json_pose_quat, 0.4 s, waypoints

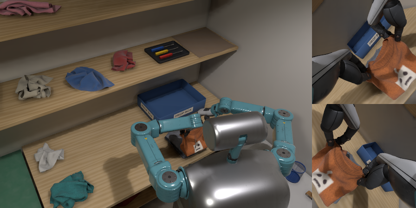R 547 -127 166, -1 0 -100, 82 57 -1, 2, tips 14 34 125, 22 52 126, 1 51 126. L 497 -1 166, -1 -1 -100, -99 -12 1, 1, tips 17 -38 124, 17 -55 124, 6 -51 125. Base. Camera -502 477 1311, 73 -22 -65, -26 -97 4
{"right": {"position": [0.547, -0.127, 0.166], "rotation": [0.002, -0.462, -0.887, 0.003], "gripper": 0.002, "thumb": [0.014, 0.034, 0.125], "index": [0.022, 0.052, 0.126], "middle": [0.001, 0.051, 0.126]}, "left": {"position": [0.497, -0.001, 0.166], "rotation": [0.006, 0.747, -0.664, -0.002], "gripper": 0.001, "thumb": [0.017, -0.038, 0.124], "index": [0.017, -0.055, 0.124], "middle": [0.006, -0.051, 0.125]}, "base": [0.000, 0.000, 0.000]}

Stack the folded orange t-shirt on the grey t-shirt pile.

{"right": {"position": [0.603, -0.106, 0.106], "rotation": [0.026, -0.460, -0.887, 0.031], "gripper": 0.000, "thumb": [0.020, 0.072, 0.107], "index": [0.018, 0.025, 0.112], "middle": [0.005, 0.038, 0.119]}, "left": {"position": [0.552, 0.021, 0.106], "rotation": [0.037, 0.746, -0.665, -0.018], "gripper": 0.000, "thumb": [0.020, -0.071, 0.107], "index": [0.020, -0.038, 0.116], "middle": [0.005, -0.041, 0.119]}}
